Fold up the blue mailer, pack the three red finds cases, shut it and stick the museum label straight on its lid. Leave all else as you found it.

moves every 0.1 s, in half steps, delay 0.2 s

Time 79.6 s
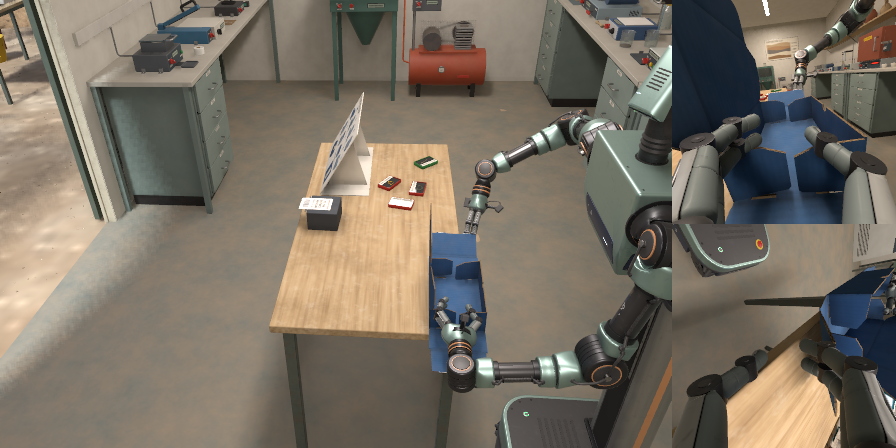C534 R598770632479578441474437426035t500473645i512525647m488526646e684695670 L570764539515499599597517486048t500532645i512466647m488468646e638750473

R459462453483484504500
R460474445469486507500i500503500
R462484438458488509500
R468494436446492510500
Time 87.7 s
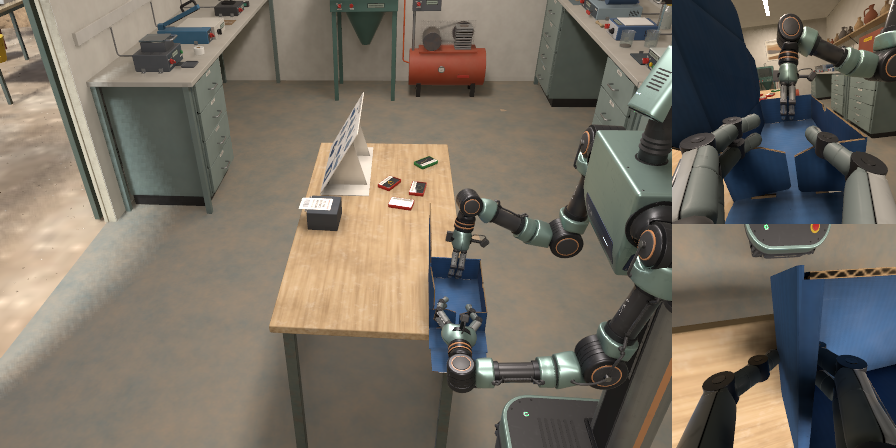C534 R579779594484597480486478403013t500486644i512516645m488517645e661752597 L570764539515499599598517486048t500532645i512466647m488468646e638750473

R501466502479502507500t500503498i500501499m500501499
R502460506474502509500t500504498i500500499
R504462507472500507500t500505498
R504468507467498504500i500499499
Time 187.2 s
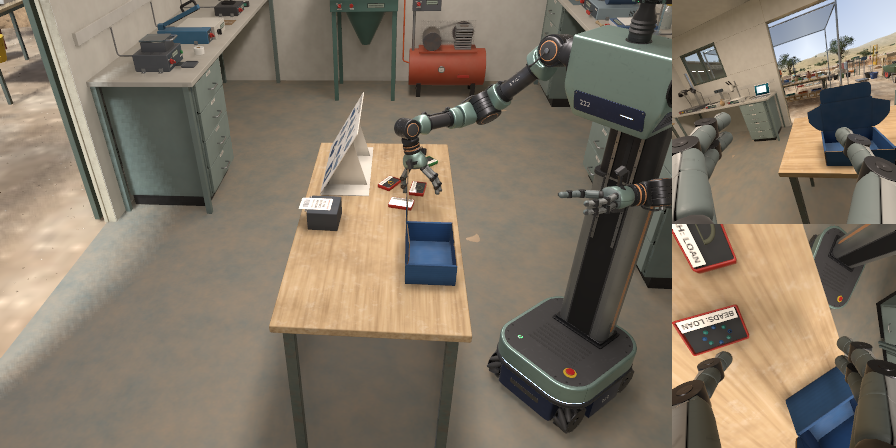C534 R565759688523596486582473450116t500433645i512566647m488566647e625699727 L649699565401500489489529595115t500567645i512434646m488434646e778709607

hold
hold
hold
R477496535506492513500
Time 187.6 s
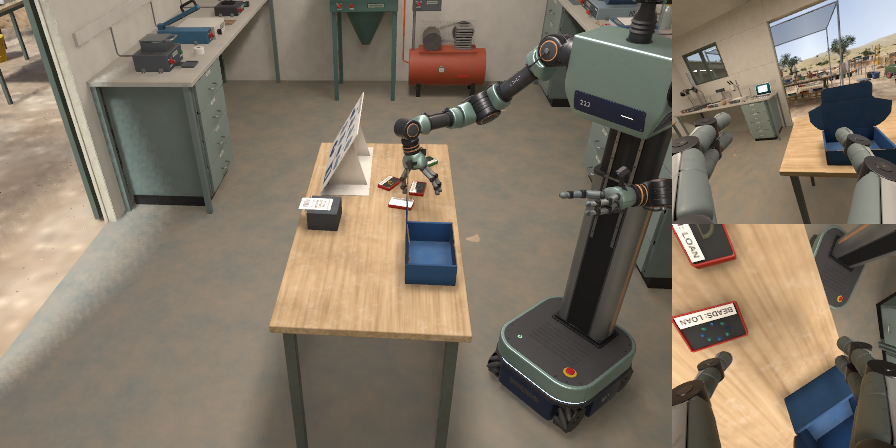C534 R566759687523596486582473450116t500433645i512566647m488566647e625699727 L649699565401500489489528595115t500567645i512434646m488434646e777709607

R454494567513482528500
R444488580515476534500
R448484572515478531500
R469488544511486520500
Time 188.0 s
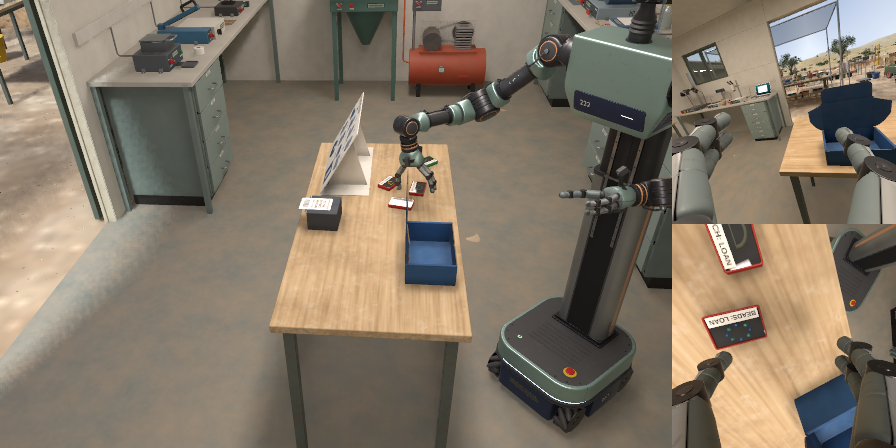C534 R557758699508600495591490459116t500433645i512566647m488566647e625695733 L649699565401500489489528595115t500567645i512434646m488434646e777709607

R490494513
hold
hold
hold
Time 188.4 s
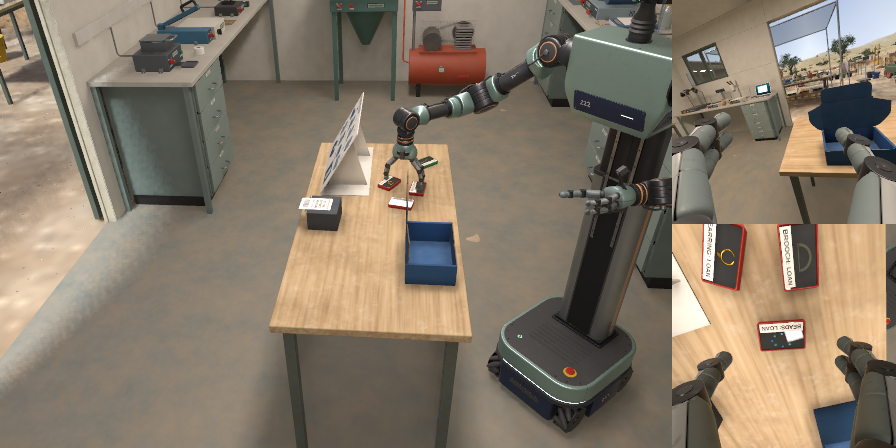C534 R552757705500600500593500464116t500433645i512566647m488566647e625693736 L649699565401500489489528595115t500567645i512434646m488434646e777709607

hold
hold
hold
hold
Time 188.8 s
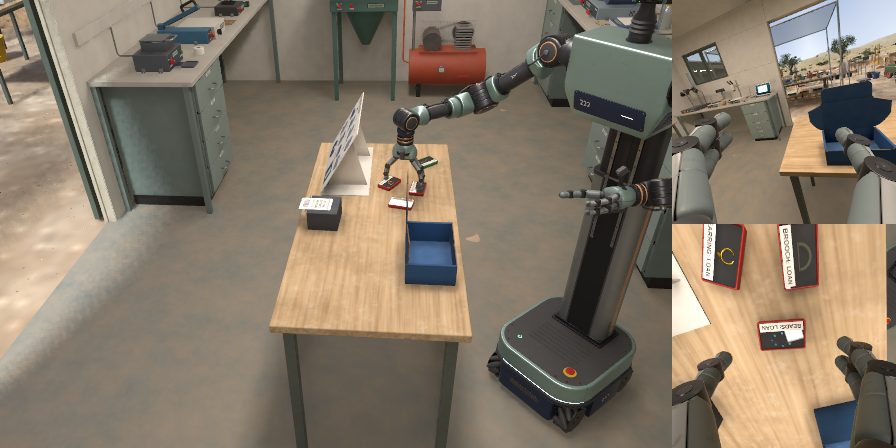C534 R552757705500600500593500464116t500433645i512566647m488566647e625693736 L649699565401500489489528595115t500567645i512434646m488434646e777709607

R499530498
R495562497500498500500
R493564495
R495550497
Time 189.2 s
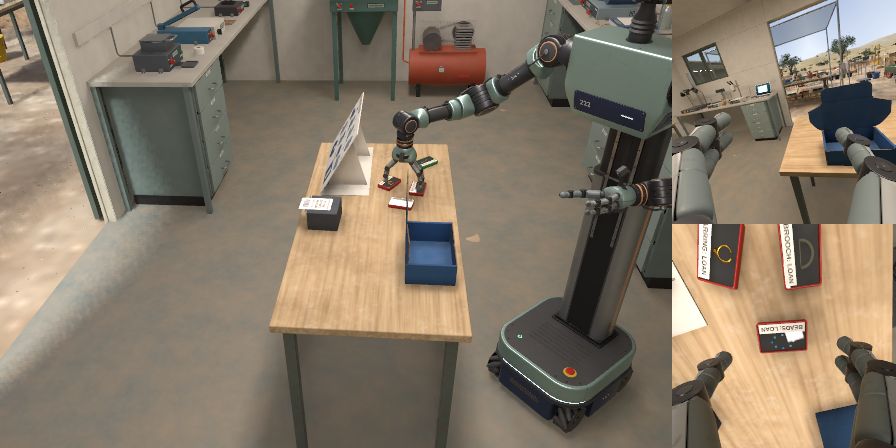C534 R551765704500600500594499465116t500433645i512566647m488566647e625696732 L649699565401500489489528595115t500567645i512434646m488434646e777709607

R499538498500498503500
R503530500
R503526500
R502528499500500500500
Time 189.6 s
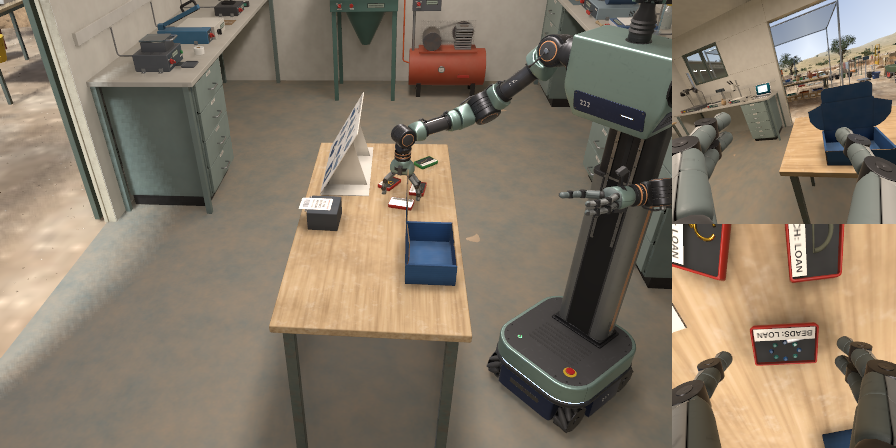C534 R550773704500600500594500466116t500433645i512566647m488566647e625700727 L649699565401500489489528595115t500567645i512434646m488434646e777709608

R502528499
R502524499
R501514502
hold
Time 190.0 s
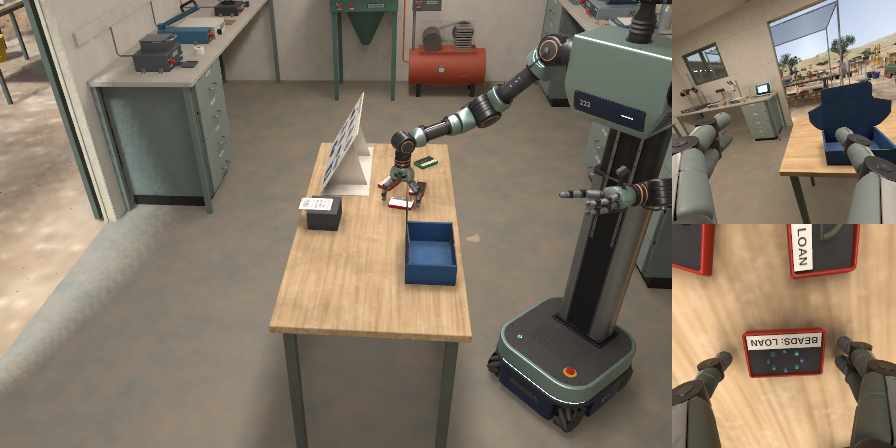C534 R550780704500600500594500466116t500433645i512566647m488566647e625701723 L649699565401500489489528595115t500567645i512434646m488434646e777709607

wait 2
Rt500504500i500497499m500497499
Rt500505500i500496499
Ri500496500m500496500
Rt500503500i500495500m500495500
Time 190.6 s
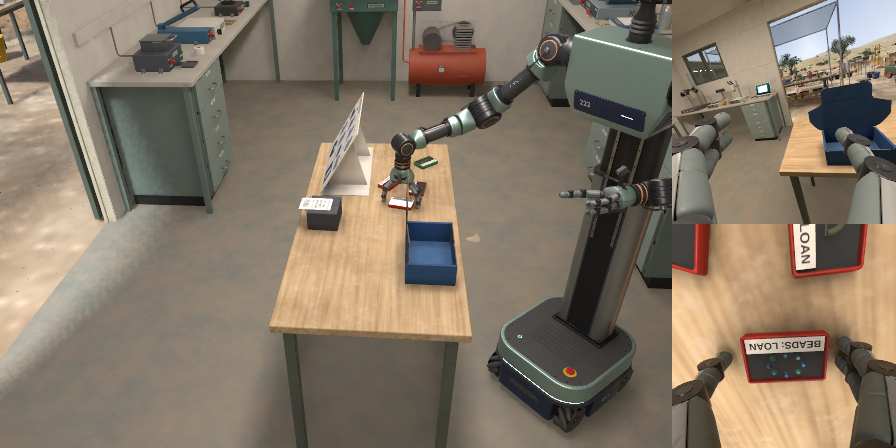C534 R550781704500600500594500466112t500435645i512564647m488564647e625701722 L649699565401500489489528595115t500567645i512434646m488434646e777709607

Rt500502500i500494500m500495500
Rt500502500m500495500
Rt500502500i500495500m500495500
Rt500503500i500494500m500495500
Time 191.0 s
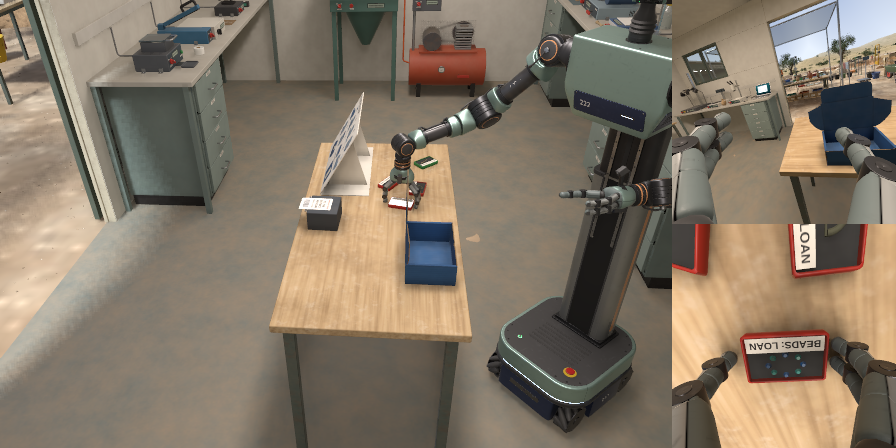C534 R550781704500600500594500466100t500440646i512556646m488557647e625701722 L649699565401500489489528595115t500567645i512434646m488434646e777709608

Rt500503500m500495500
Rt500504500i500494500m500495500
Rt500504500i500494500m500495500
Rt500504500i500494500m500495500
Rt500504500i500494500m500495500
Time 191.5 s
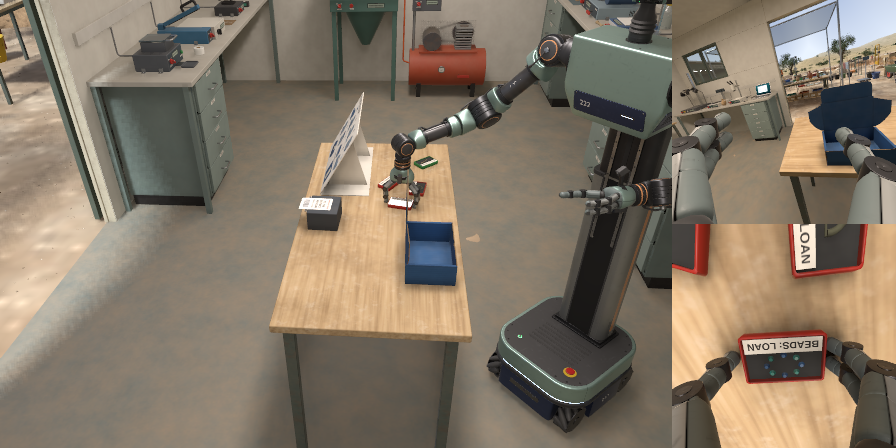C534 R550781704500600500594500466091t500443646i512551646m488552646e625701722 L649699565401500489489528595115t500567645i512434646m488434646e777709608

Rt500499500i500500501m500495500
Rt500504500i500497500m500497500
Rt500510500i500493500m500494500
Rt500516500i500489499m500491500
Rt500516501i500489500m500490500
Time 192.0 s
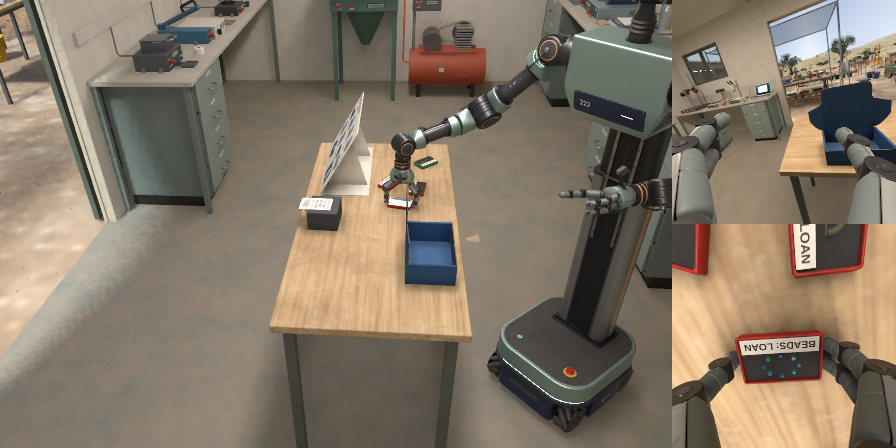C534 R550781704500600500594500466086t500445645i512548647m488548646e625701722 L649699565401500489489528595115t500567645i512434646m488434646e777709608

Rt500517501i500487500m500487500
Rt500516500i500486500
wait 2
R503478500
R503456497
R506438492506500501500
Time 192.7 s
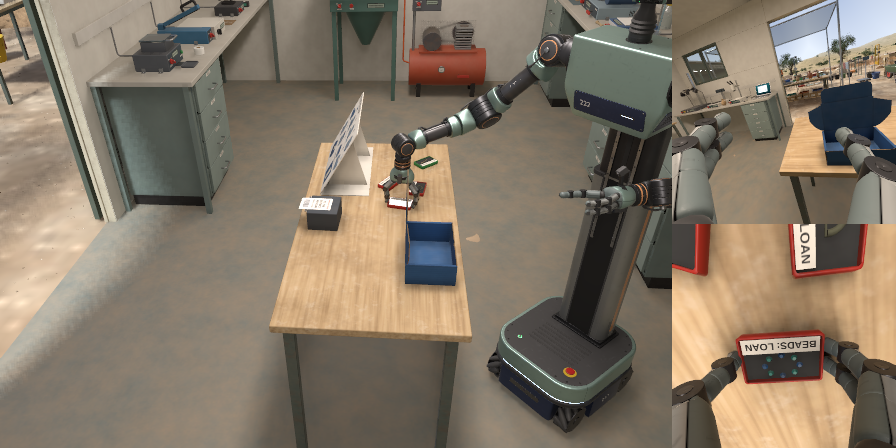C534 R550780704500600500594500466085t500446645i512548647m488548646e625701723 L649699565401500489489528595115t500567645i512434646m488434646e777709607

R514432476510502500500
R530440445517500502500
R545456416524496507500
R556462405518492509500
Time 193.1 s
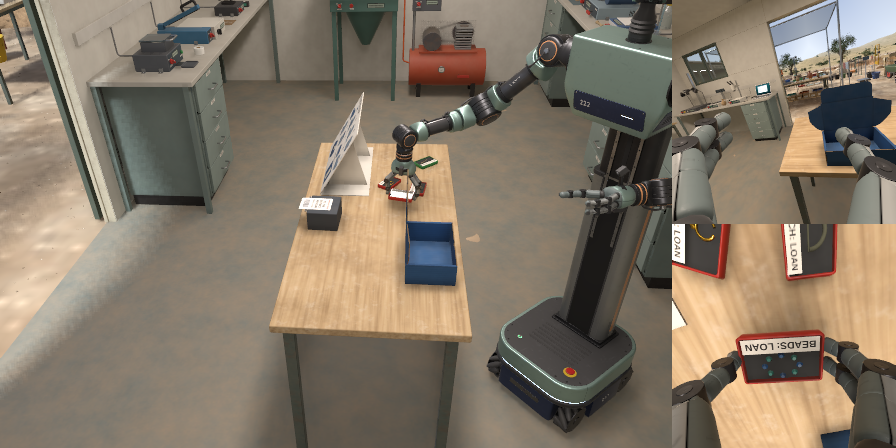C534 R552767700499600505594502465085t500446645i512548647m488548647e627701724 L649699565401500489489529595115t500567645i512434646m488434646e777709608

R563462404508490509500
R562464408498490507500
R553468407491492502500
R541472402486494496500
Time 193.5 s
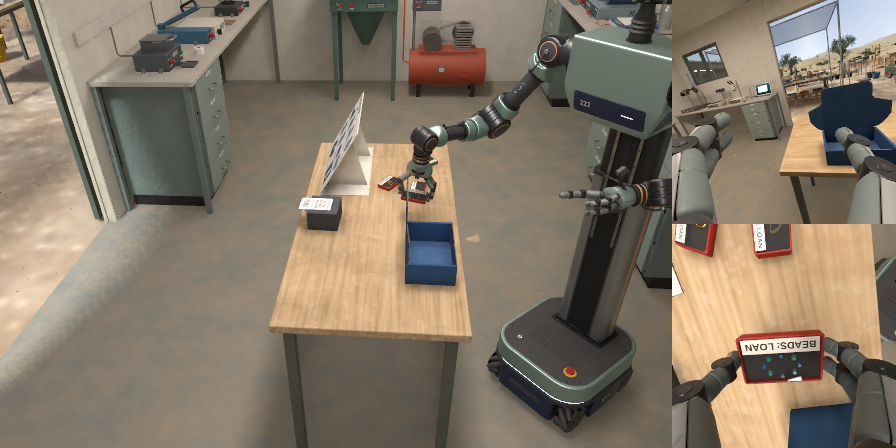C534 R566758677492599514595512472085t500446645i512548647m488548647e636711713 L649699565401500489489528595115t500567645i512434646m488434646e777709608

R530472395485496491500
R518476392487494490500
R507480388490492490500
R498486390494486492500
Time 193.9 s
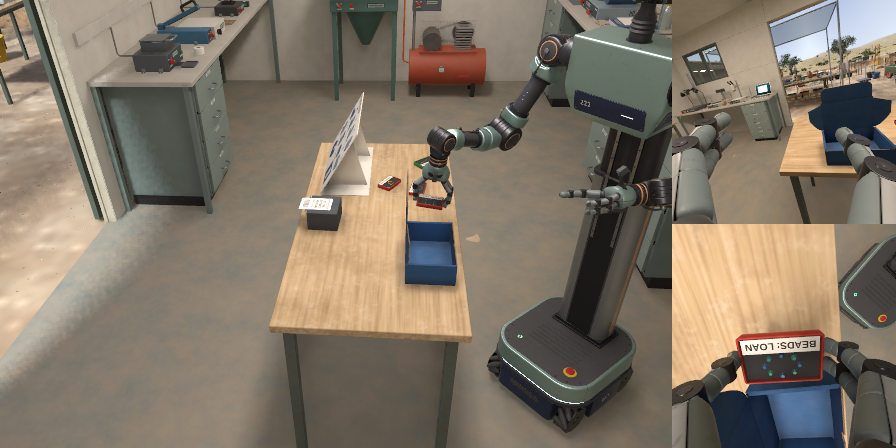C534 R572753654496600504597505476085t500446645i512548647m488548647e638714695 L649699565401500489489528595115t500567645i512434646m488434646e777709608

R494490399496480495500
R495492437496486498500
R499496480
hold
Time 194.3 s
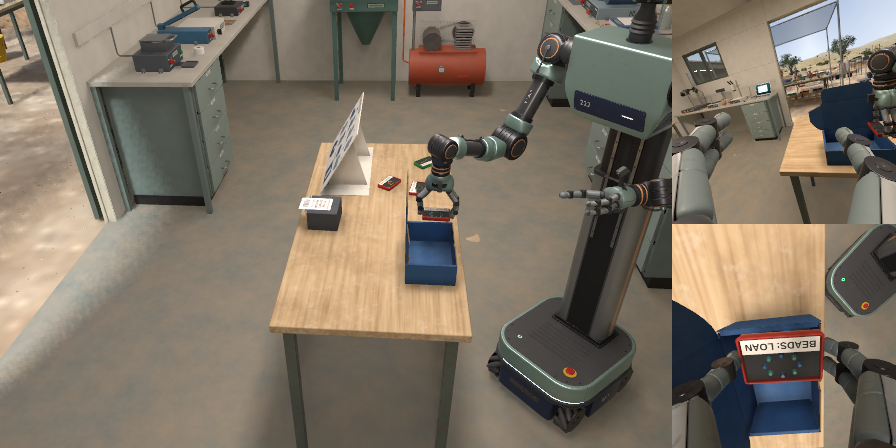C534 R571751634500600500599500486085t500446645i512548647m488548647e635710677 L649699565401500489489528595115t500567645i512434646m488434646e777709608

hold
hold
hold
hold
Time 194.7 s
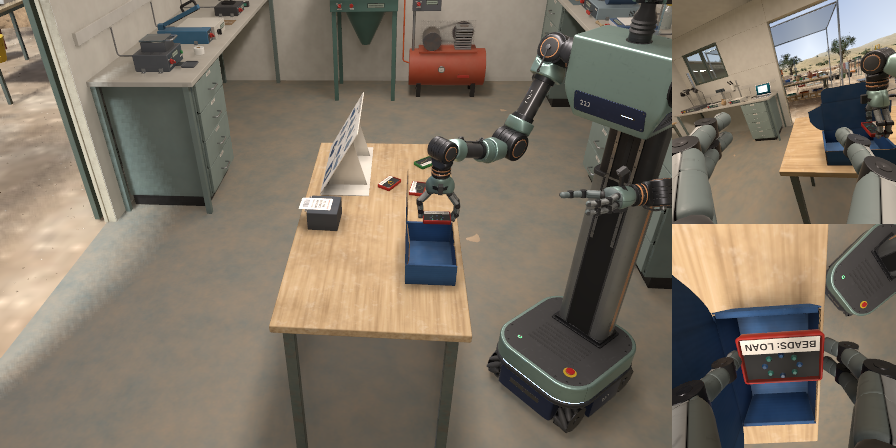C534 R571751634500600500599500486085t500446645i512548647m488548647e636710677 L649699565401500489489528595115t500567645i512434646m488434646e778709608

R500498503
hold
hold
hold
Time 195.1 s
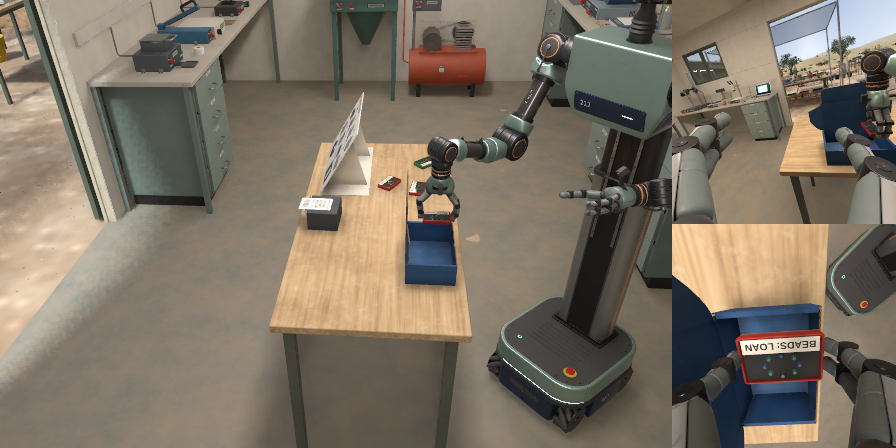C534 R571751634500600500599500486085t500446645i512548647m488548647e635710677 L649699565401500489489528595115t500567645i512434646m488434646e778709608

hold
hold
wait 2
R489518499
R475538498500498500500
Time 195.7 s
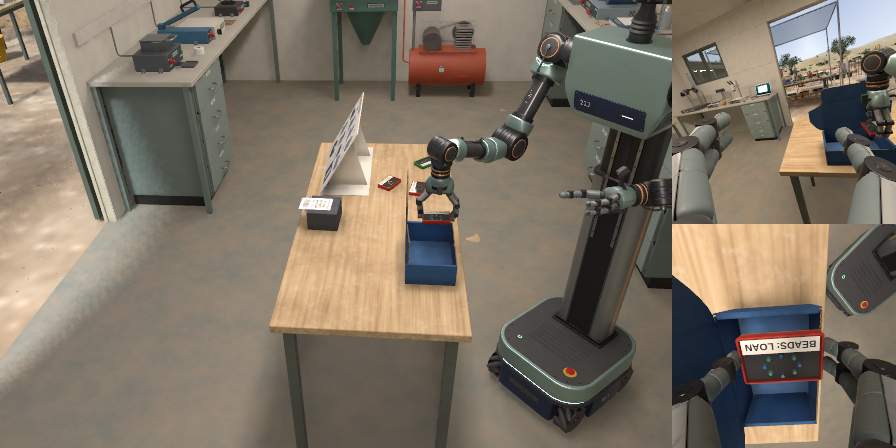C534 R571751634500600500599500486085t500446645i512548647m488548647e635710677 L649699565401500489489528595115t500567645i512434646m488434646e778709608

R475550498
R482554497
R493560498
R500564500
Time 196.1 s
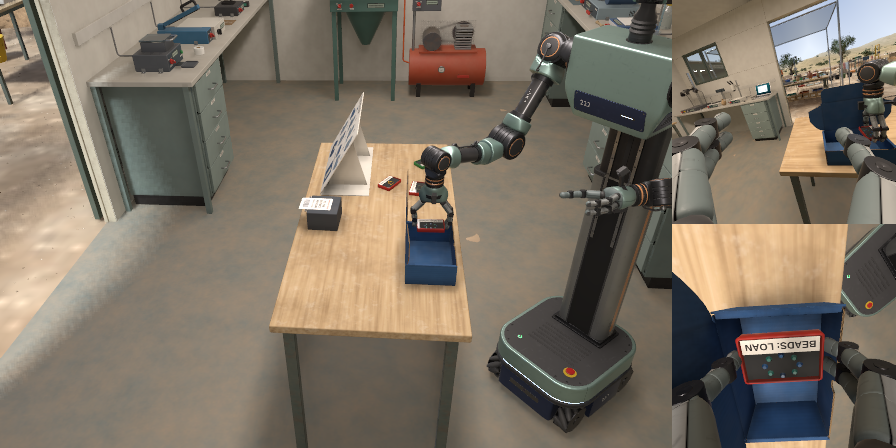C534 R566761633500600500599500487085t500446645i512548647m488548647e632708676 L649699565401500489489528595115t500567645i512434646m488434646e778709608

R503554500
R501542502
R501530502
R501524502
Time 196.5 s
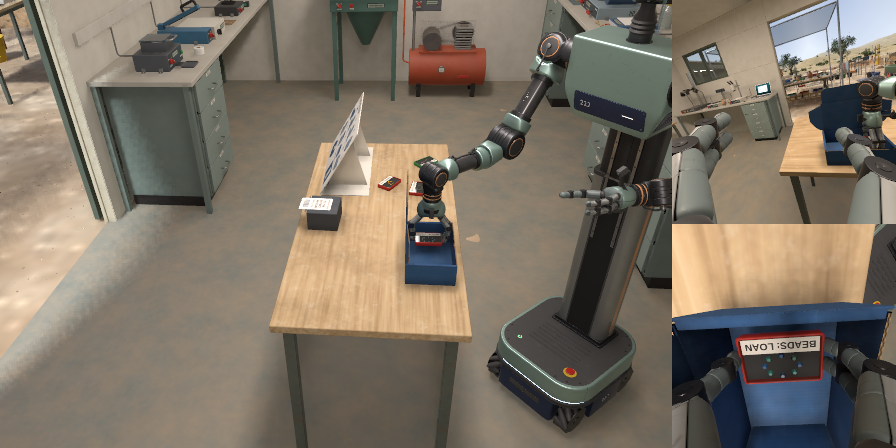C534 R565775633500600500599500487085t500446645i512548647m488548647e632708676 L649699565401500489489528595115t500567645i512434646m488434646e778709608

R503520500
R503518500
R501512502
hold
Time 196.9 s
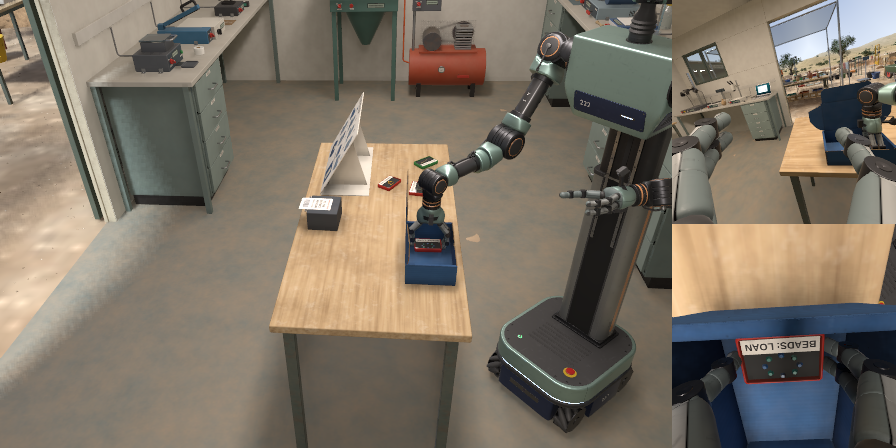C534 R566780633500600500599500487085t500446645i512548647m488548647e632708675 L649699565401500489489528595115t500567645i512434646m488434646e778709608

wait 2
Rt500508500i500493500m500494500
Rt500501500i500500501m500500501
Rt500499500i500502500m500502500
Rt500498500i500503500m500503500
Rt500496500i500503500m500503500
Rt500496500i500506500m500505500
Rt500499500i500505500
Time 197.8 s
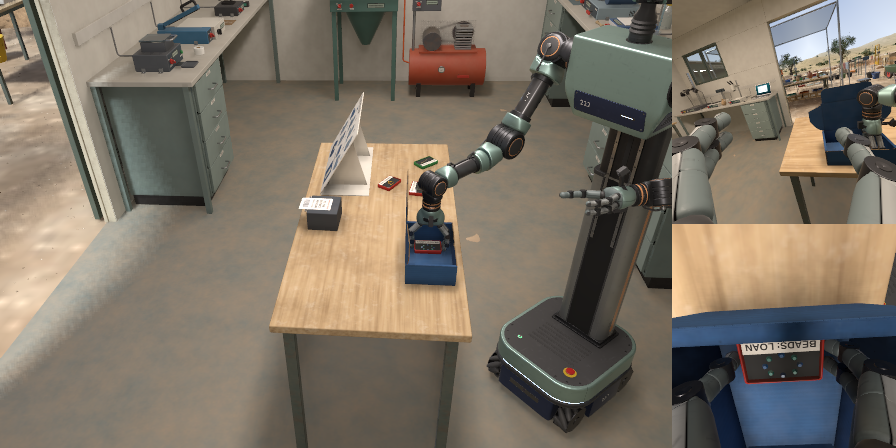C534 R565780633500600500599500487090t500444645i512550647m488551647e632708675 L649699565401500489489528595115t500567645i512434646m488434646e778709608

Rt500501500
hold
hold
Rt500501500
hold
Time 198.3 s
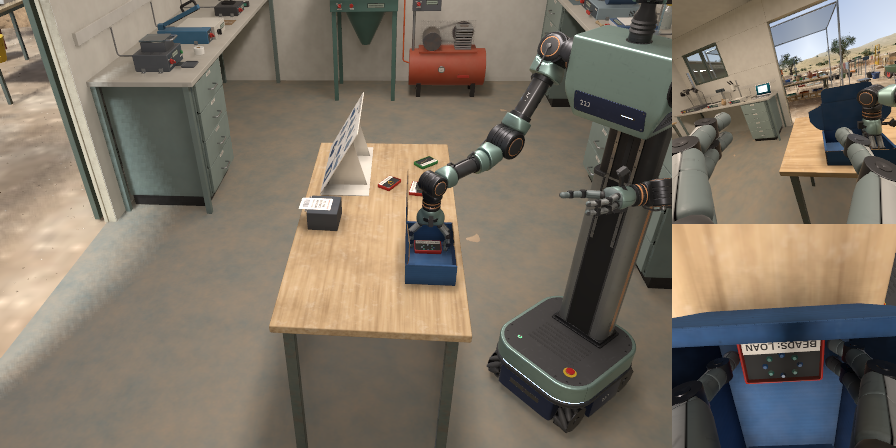C534 R565780633500600500599500487095t500443645i512555647m488555647e632708675 L649699565401500489489528595115t500567645i512434646m488434646e778709608

hold
R503478500
R503456500
R501438502
R501426502
R506418501
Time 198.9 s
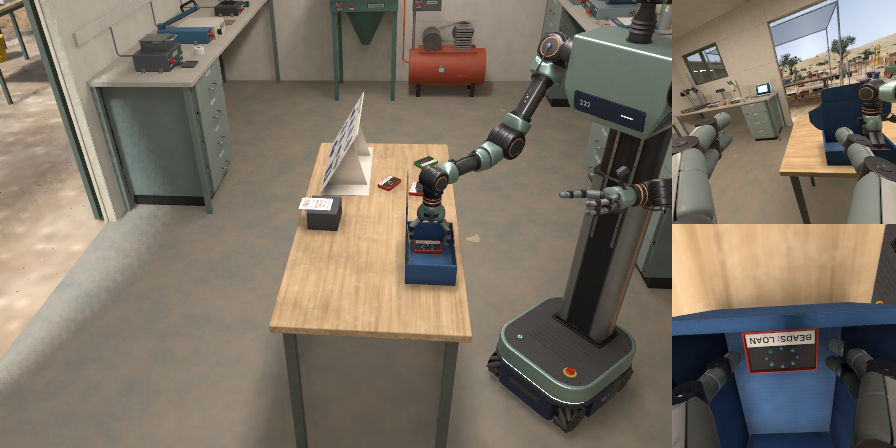C534 R566770633500600500599500487095t500443645i512555647m488555647e633708676 L649699565401500489489528595115t500567645i512434646m488434646e778709608

R513420503
R533430515500508500500
R551450533500520497500
R540472568499536496500
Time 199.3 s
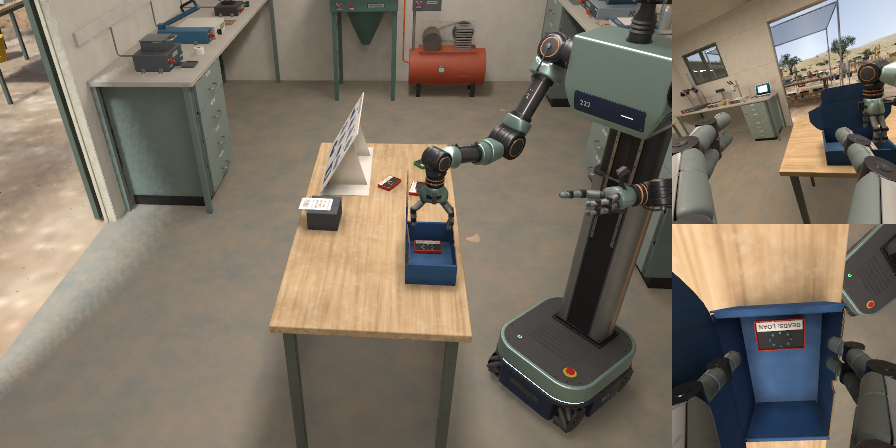C534 R570754635500600499599500483095t500443645i512555647m488555647e635710678 L649699565401500489489528595115t500567645i512434646m488434646e778709608

R520488600497552497500
R503498614500560500500
R491502611500560503500
R481506609499560506500
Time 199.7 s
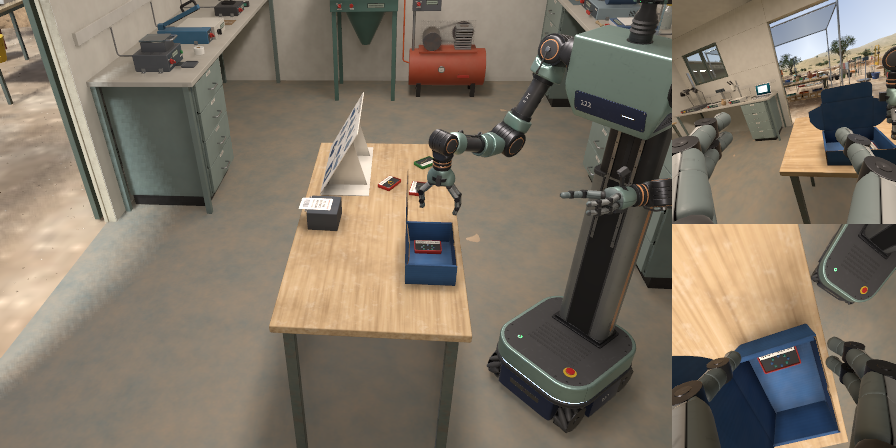C534 R574751653500600499587499451095t500443645i512555647m488555647e637714697 L649699565401500489489528595115t500567645i512434646m488434646e778709607

R476510606499560508500
R469512601498560510500
R463512603496560508500
R461512607495560504500
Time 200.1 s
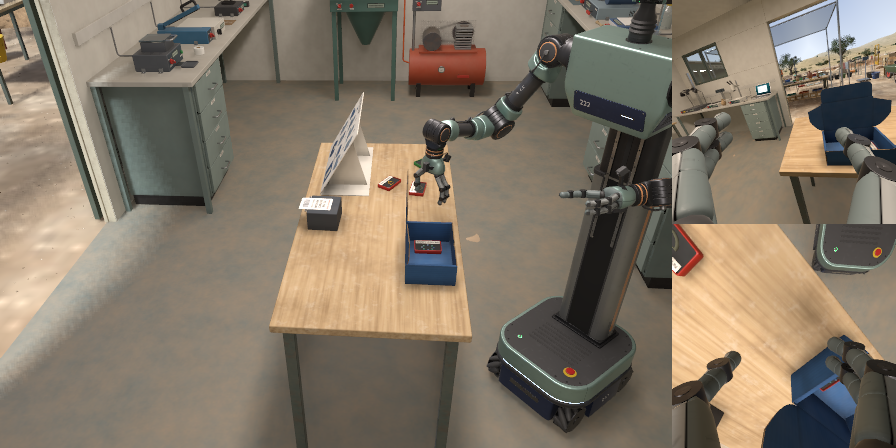C534 R567754679493600499552503415095t500443645i512555647m488555647e635707724 L649699565401500489489528595115t500567645i512434646m488434646e777709607

R461510607494560502500
R461508607494560502500
R464504607497560503500
R465502609498562501500
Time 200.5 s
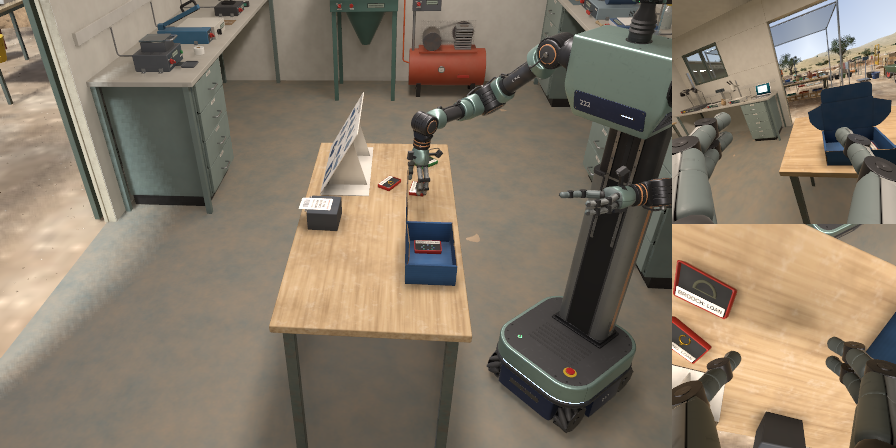C534 R559756699491600499515500401095t500443645i512555647m488555647e632692743 L649699565401500489489528595115t500567645i512434646m488434646e777709607

R467500605500560503500
R468498606501560504500
R471496607504560505500
R474496610505560506500
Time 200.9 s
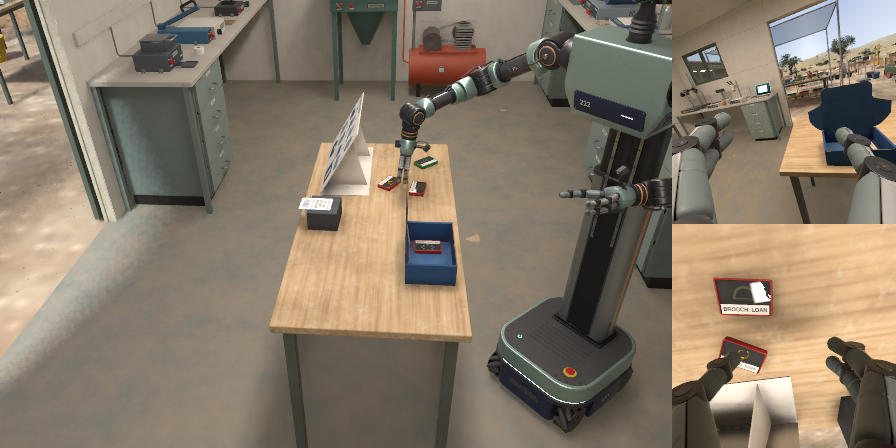C534 R552757723490599502469499405095t500443645i512555647m488555647e629680752 L649699565401500489489528595115t500567645i512434646m488434646e777709607

R477494602505554506500
R488496561504532505500
R497496521503512503500
hold
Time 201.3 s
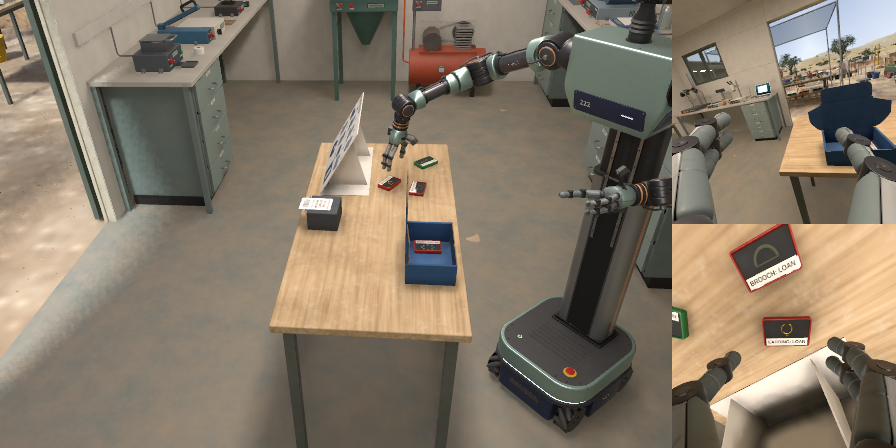C534 R546757744488599510435500424095t500443645i512555647m488555647e627674755 L649699565401500489489529595115t500567645i512434646m488434646e777709607

hold
hold
hold
R504498499
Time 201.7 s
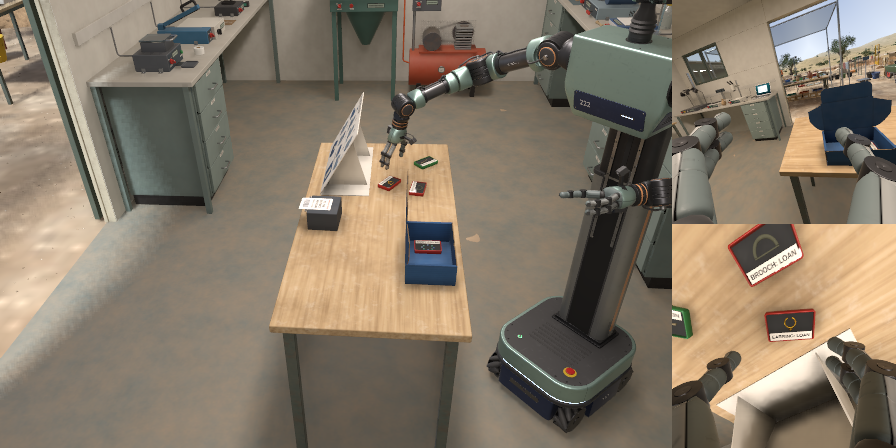C534 R546757744488599510435500424095t500443645i512555647m488555647e627674755 L649699565401500489489528595115t500567645i512434646m488434646e777709607

hold
R503496497
R503496497
hold
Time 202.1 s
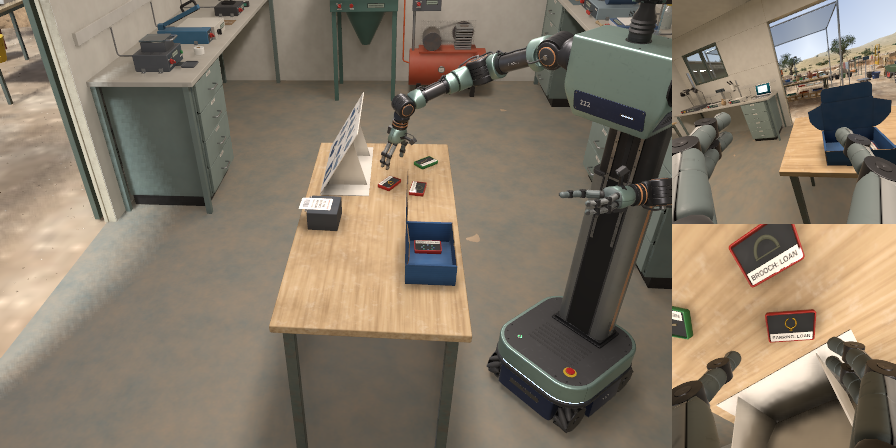C534 R547757744488599510435500424095t500443645i512555647m488555647e627674755 L649699565401500489489528595115t500567645i512434646m488434646e777709607

hold
hold
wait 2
R494530499t500492501i500509500m500509500
R486560499500498500500t500490501i500511500m500511500
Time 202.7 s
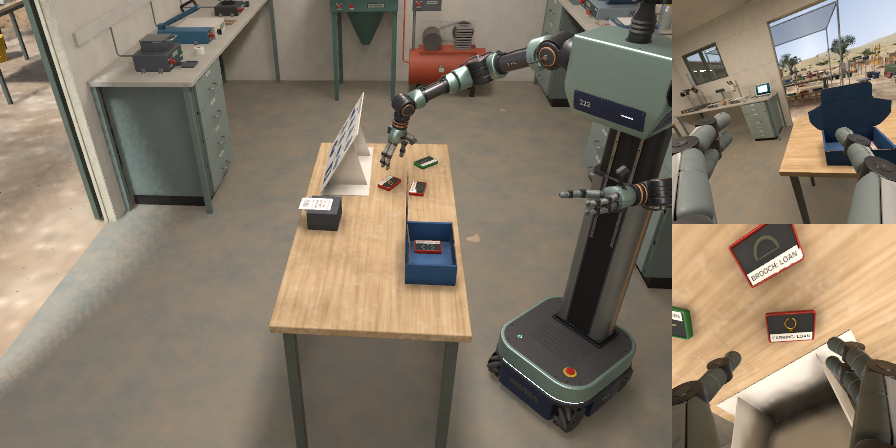C534 R546757744488599510436500423095t500443645i512555647m488555647e627674755 L649699565401500489489528595115t500567645i512434646m488434646e777709607

R488564495t500491500
R491552495500498500500
R497540497
R500530497501498502500
